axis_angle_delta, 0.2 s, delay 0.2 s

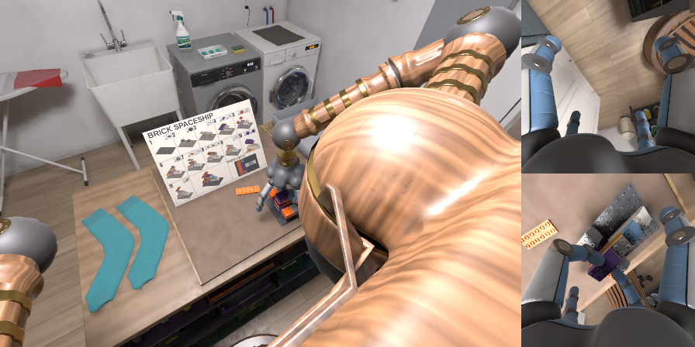R 353 -526 962, -4 -10 -99, -94 35 0, 25, tips 0 -22 162, 115 0 177, 0 22 162, -116 0 176. L 554 476 1067, 0 0 -100, 0 -100 0, 195, tips 0 110 179, 110 0 179, 0 -110 179, -110 0 179. Base. Head -50 48. Camera 85 -61 1666, 43 -51 -75, -76 -65 0

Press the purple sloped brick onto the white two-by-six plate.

right position: -0.1 0.0 0.1; rotation: 0.88 0.47 0.01 0.1; gripper: 2.2; thumb: 0.0 -0.1 0.0; index: 0.0 0.0 0.0; middle: 0.0 0.0 -0.1; ring: 0.0 0.0 0.0
left position: 0.1 -0.1 0.0; rotation: -0.71 -0.70 -0.03 0.1
base: 0.0 0.0 0.0
